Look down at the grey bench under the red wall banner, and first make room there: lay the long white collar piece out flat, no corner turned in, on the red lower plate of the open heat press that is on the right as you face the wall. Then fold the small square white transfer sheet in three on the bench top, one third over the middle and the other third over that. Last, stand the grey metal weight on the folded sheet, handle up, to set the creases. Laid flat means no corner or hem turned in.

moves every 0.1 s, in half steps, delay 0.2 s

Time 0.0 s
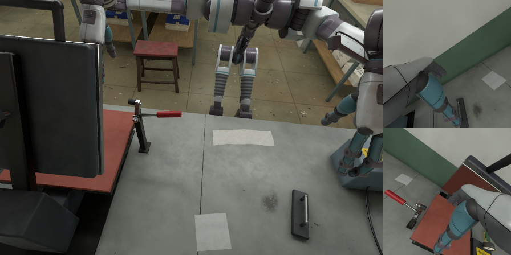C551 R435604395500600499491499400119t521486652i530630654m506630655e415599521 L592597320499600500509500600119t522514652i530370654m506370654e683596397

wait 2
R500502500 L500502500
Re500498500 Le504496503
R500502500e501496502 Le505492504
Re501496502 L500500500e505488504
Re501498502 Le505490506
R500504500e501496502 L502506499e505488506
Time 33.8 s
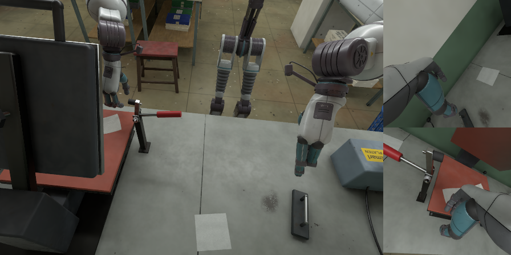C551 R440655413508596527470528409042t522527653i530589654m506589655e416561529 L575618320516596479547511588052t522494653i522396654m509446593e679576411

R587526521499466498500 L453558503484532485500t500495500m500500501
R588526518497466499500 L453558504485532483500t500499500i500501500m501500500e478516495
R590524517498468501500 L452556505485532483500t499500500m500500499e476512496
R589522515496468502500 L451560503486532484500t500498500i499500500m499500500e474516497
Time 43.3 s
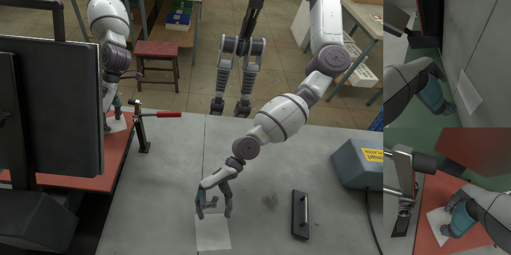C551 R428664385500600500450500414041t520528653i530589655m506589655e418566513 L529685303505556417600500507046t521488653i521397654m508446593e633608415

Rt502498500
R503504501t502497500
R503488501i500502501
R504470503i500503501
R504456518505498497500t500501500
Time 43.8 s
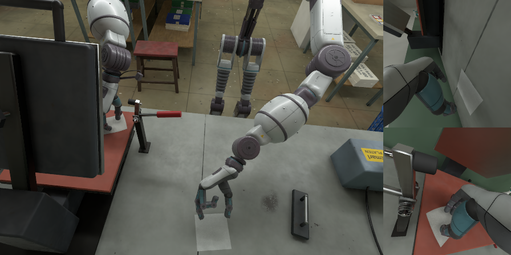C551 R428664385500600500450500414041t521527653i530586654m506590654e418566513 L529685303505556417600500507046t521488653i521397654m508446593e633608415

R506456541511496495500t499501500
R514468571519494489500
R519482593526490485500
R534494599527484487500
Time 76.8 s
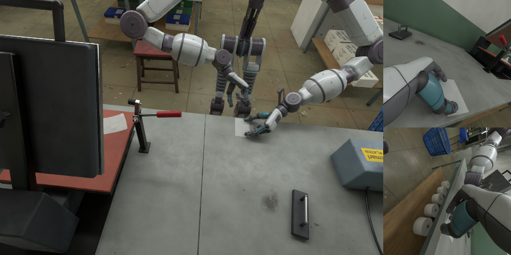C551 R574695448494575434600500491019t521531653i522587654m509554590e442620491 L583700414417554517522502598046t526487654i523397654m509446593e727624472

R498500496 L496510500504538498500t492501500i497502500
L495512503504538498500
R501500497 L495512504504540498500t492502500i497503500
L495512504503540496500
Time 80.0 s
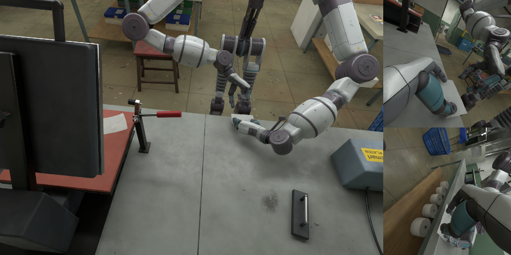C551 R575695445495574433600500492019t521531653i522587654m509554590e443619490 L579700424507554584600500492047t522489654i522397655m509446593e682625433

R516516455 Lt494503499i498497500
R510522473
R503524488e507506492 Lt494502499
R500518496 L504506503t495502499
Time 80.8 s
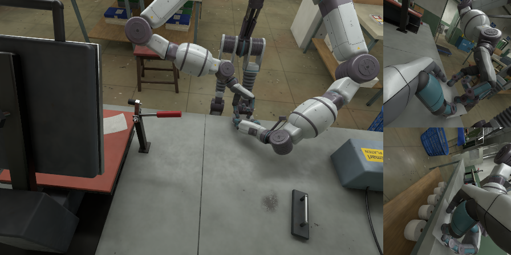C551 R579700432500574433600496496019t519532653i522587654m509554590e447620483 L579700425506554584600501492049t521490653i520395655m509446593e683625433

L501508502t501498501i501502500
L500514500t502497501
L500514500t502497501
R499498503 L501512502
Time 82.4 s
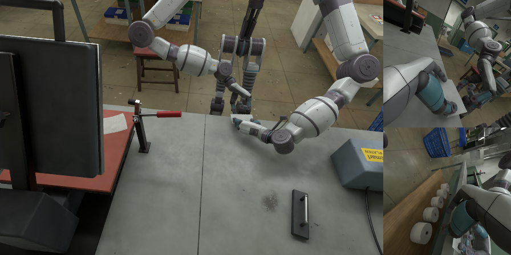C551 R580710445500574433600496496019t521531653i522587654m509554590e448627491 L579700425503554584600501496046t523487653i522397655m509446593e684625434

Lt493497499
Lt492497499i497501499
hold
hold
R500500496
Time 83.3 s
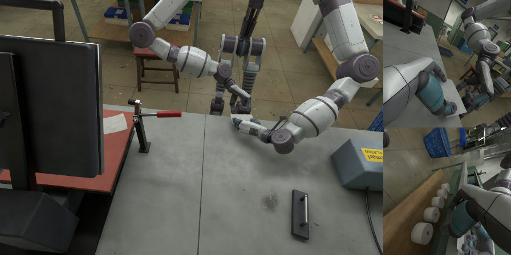C551 R580712445500574433600496496019t521531653i522587654m509554590e448628492 L579700425503554584600501496046t523487653i521397654m509446593e684625434

L503506501i498501500
L503500501t491497499
L502494499
L501488497
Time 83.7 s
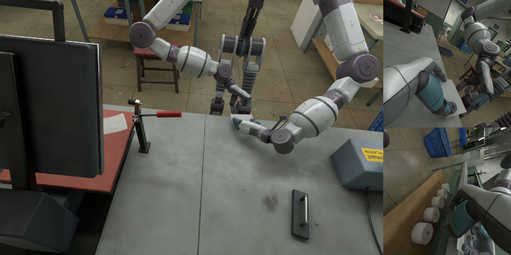C551 R580712445500574433600496496019t521531653i522587654m509554590e448628492 L579700425503554584600500496045t521487653i520396654m509446593e685625434

L499484494i501500500
L499482494t501501500e506486493
L500480491t506503501
L502482490t507503501
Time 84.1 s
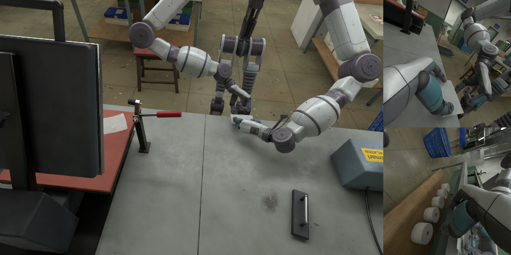C551 R580712444500574433600496496019t521531653i522587654m509554590e448628491 L579697424503554584600500496042t514484652i521397654m509446593e686623433

L499482489
L499482489500498500500
L502486490500492500500
L504492494501486502500
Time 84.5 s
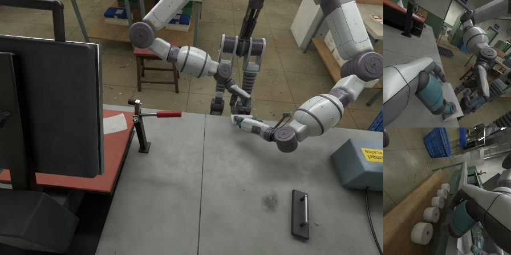C551 R580712444500574433600496496019t521531653i522587654m509554590e448628491 L579693422503554584600500496046t521487653i521397654m509446593e687621432

L504498498
L502500499500496500500
L499500498
hold
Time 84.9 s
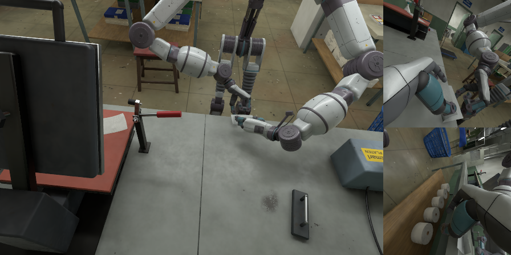C551 R580712444500574433600496496019t521531653i522587654m509554590e448628492 L580691421497554584600501502046t521487653i521397654m509446593e690621434

L501502502
L502510504
L502520508501500502500
L501526511
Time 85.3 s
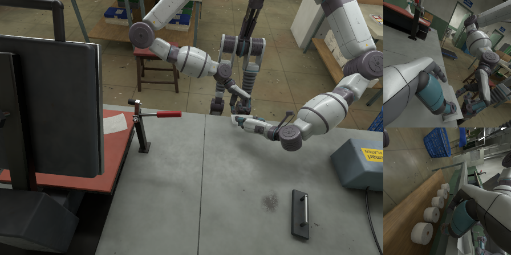C551 R580712444500574433600496496019t521531653i522587654m509554590e448628491 L580691421497555584600501503046t521487653i521397654m509446593e690621434

L500524513e497506504
L499520512
L500518509
L500520509
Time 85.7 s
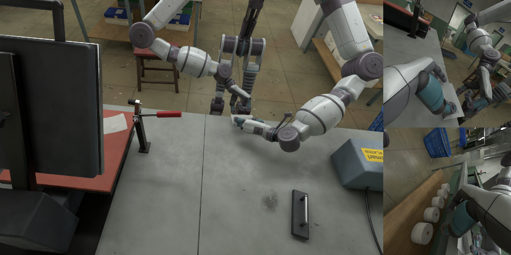C551 R580712444500574433600496496019t521531653i522587654m509554590e448628492 L580696423497554584600502503046t521487653i521397654m509446593e689623435

L501520506
L501518502
L500516500
L501512502t499500499
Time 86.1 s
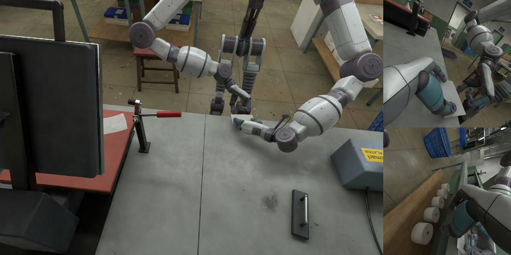C551 R580712444500574433600496496019t521531653i522587654m509554590e448628492 L580700424497554584600502503046t522487654i521397654m509446593e688625436

Li499499500
R500500500 L502510504i498499500
Lt496500500
R498500496500498500500 Lt495499500i497499500
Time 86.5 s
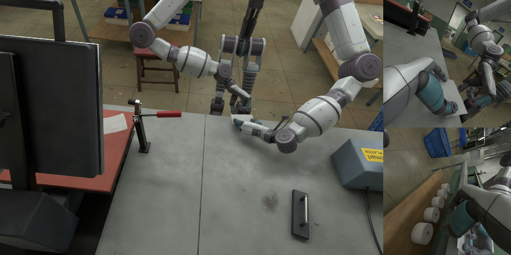C551 R580712445500574433600496496019t521531653i522587654m509554590e448628492 L580700424497554584600502503046t525488653i523397654m509446593e688626436

R498498486501494502500
R499494474499490503500 Lt494499500
R499486470499490503500 Lt494499500i497499500
R497480475501492502500 Lt493499500
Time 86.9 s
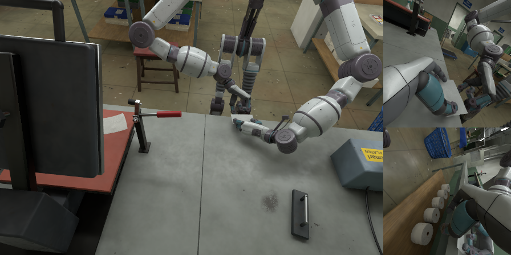C551 R580712444501574433600497498019t521531653i522587654m509554590e448627490 L580700424496554584600502503046t525488653i523397655m509446593e688626436

R497472484 Lt492499500i496498500
R499466494
R499462498e492476484
R499462494 Lt491499500
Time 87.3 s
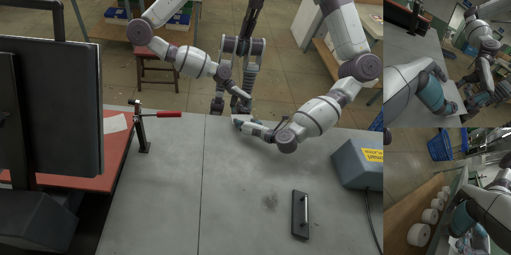C551 R580708439503574433600498503019t521531653i522587654m509554590e447622485 L580700424496554584600502503046t525488653i522397655m509446593e688626436

R500466487
R501472479 Lt491499500
R500478471
R501482464 Lt490499499
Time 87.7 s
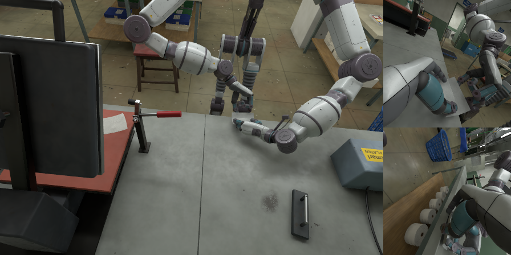C551 R580699438504574433600498503019t521531653i522587654m509554590e445617481 L580700424497554584600502503045t524487654i521397655m509446593e688625436

R500486462
R502490466
R501496479500498500500 Lt490499499i497497500
R500498491 Lt489499499
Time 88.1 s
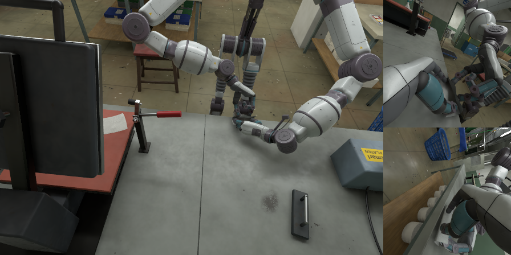C551 R580696431503574433600498503019t521531653i522587654m509554590e446614477 L580700424497554584600502503045t524487654i521397655m509446593e688625436

Li497497499
hold
R498502496 L499512503t489499499
R498506492 L500504500t488499498
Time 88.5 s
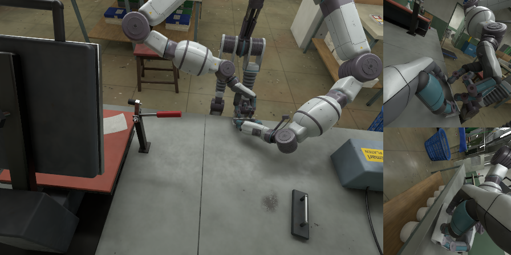C551 R580695429504574433600498504019t521531653i522587654m509554590e446613476 L580700424496554584600502503045t523487653i521397655m509446593e688625436

R498508487 L500496496
R500510487501500497500 L500492487i498497500
R500514491 L500492478i499500500
R501518497 L501494469t493500499i501502500
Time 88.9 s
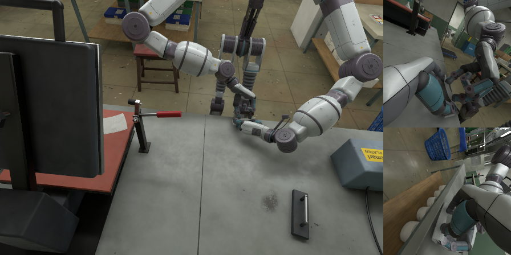C551 R580696428504574433600498504019t521531653i522587654m509554590e446614476 L580700424497554584600501503046t520487653i520395654m509446593e688625436

R500518500 L500496462t494500499e482492484
R500514500 L501496460t495500500
R500514500 L503498463t498500500
R500512500 L502496471t500501501
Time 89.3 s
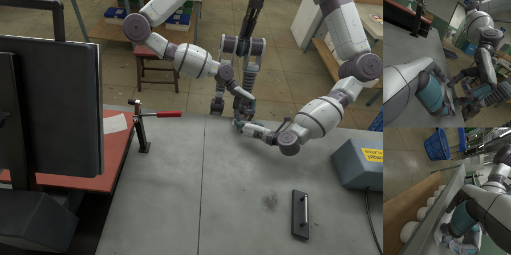C551 R580699427505574433600497504019t521531653i522587654m509554590e447616477 L580698417497554584600501503045t512486651i521396654m509446593e685623433

L501494475t502501501
R500512500 L500492480t509501501
L500492482t510500501
L500494491
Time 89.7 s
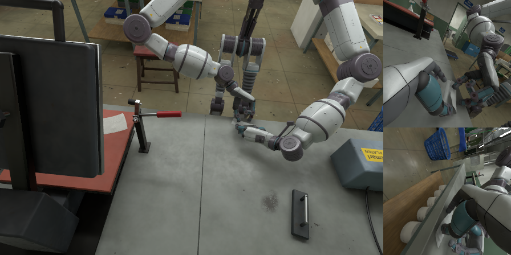C551 R580700427505574433600497504019t519531653i522587654m509554590e447616477 L580697412497554584600502503046t511487652i521396654m509446593e682623432

hold
Lt501500500
hold
R497510499501500497500e499500503
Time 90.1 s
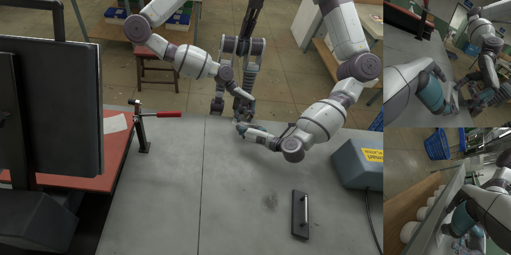C551 R580700427505574433600497504019t519531653i522587654m509554590e447617478 L580695410497554584600502503046t521487653i521396654m509446593e682623431

R496506497501502484500
R495502498502506471500
R492500497500510462500e480542594
R492500497500514462500e488546596
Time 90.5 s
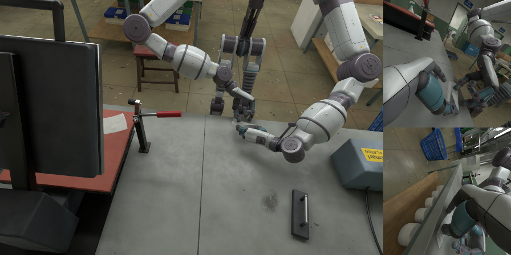C551 R580700427509573433599490502019t517531653i522587654m509554590e446617480 L580695409497554584600502503046t521487653i521396654m509446593e682622431

R496502495498520468500e501554595
R499502494496528473500 L501500497
R503504492496534482500 L505502497
R503504492498536492500e535560554 L509500496
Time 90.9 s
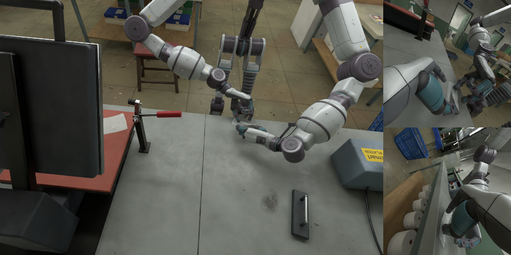C551 R579698426518570431594467491018t517532652i522587654m509554590e443625498 L580695409497554584600501503046t521487653i521396654m509446593e682622431

R506506490501532506500 L515498489
R507510492506526517500 L521496483
R507510492510516526500 L526490476
R506512495513506532500 L525486473e505482491
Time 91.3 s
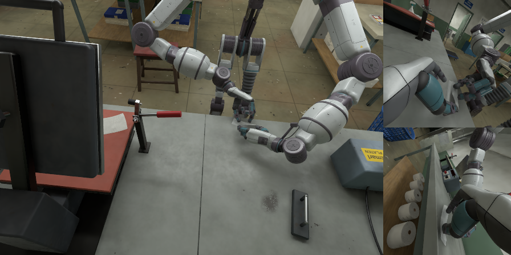C551 R579698424502569428589466470017t517533652i522587654m509554590e449636507 L582695408497554584600501503046t521487653i521396654m509446593e682622431

R505514497513502532500 L519482471
R504512498513502527500 L514480473
R502510499510500515500 L508488485
hold
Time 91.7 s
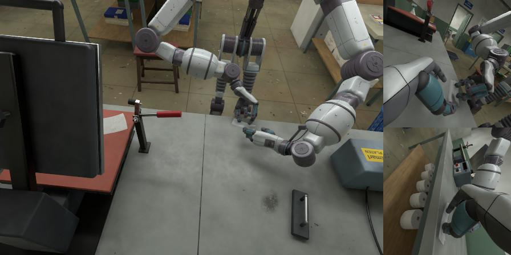C551 R580700424481573434592490463015t517535652i522587654m509554590e456638494 L588691402497554584600502503046t521487653i521396654m509446593e684619429

hold
hold
hold
hold
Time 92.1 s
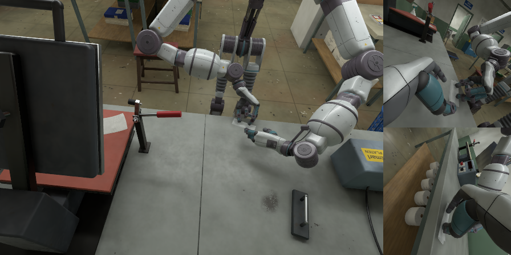C551 R580700424480574436593493463015t517535652i522587654m509554590e457638492 L588690401497554584600502503046t521487653i521396654m509446593e684618429

R498504496513500500500 L493504503500506500500
R497502493524500500500 L485506510500514500500
R496502491530500497500e492466455 L472510515498524501500
R494504492531500492500 L467514520497530499500
R494504492532500489500 L459514526497534499500
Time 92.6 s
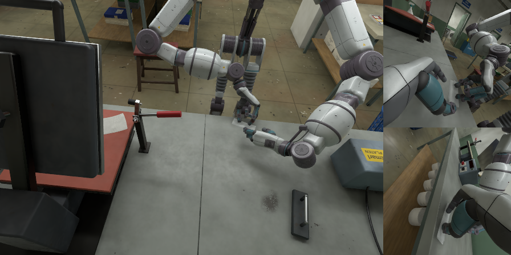C551 R580700423480578441593496463016t518534652i522587654m509554590e456636489 L587691402501554584600502498046t521487653i521396654m509446593e681619428

R494506492532500487500 L459516526497536499500
R493506490532498487500 L459516526496534502500
R493506490532498487500 L465516523496532502500e431500484
R493506490530500488500 L477520522497522499500e449500491
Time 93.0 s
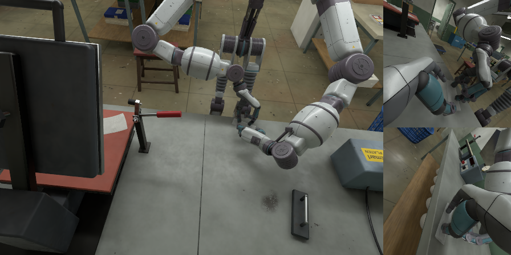C551 R580699422486590459593497463017t519533652i522587654m509554590e454628481 L580694407520556581597502475046t521487653i521396654m509446593e666620424

R493508490528500489500 L487524519499514498500e466506498
R496508491523500492500 L497526512e482510504
R497508493517500494500 L500524509
R496508495509500496500 L501514502
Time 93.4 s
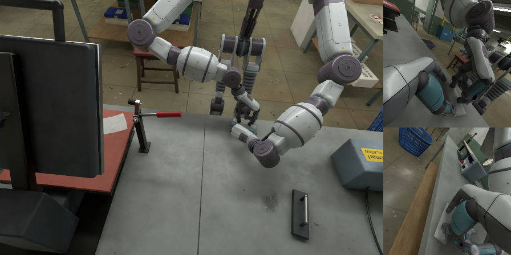C551 R579699421494597479593498463017t519534652i522587654m509554590e452620474 L575698412533557575591501459046t521487653i521396654m509446593e654621422

R496508495
R495508494 Li499500500
R494508492 Lt496499500
R493510490
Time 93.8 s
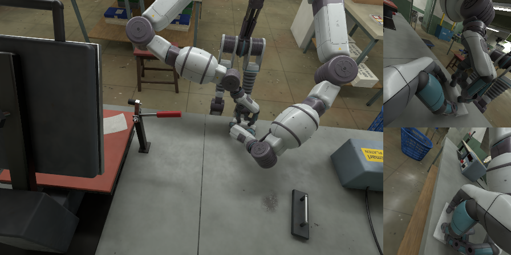C551 R579699421496599486593498463016t521534652i522587654m509554590e452617471 L575700413533557575591501458046t524488653i522397654m509446593e653622423

R493510490 Lt495499500
R493510490 Li498500501
R493510490 Lt494499500
hold
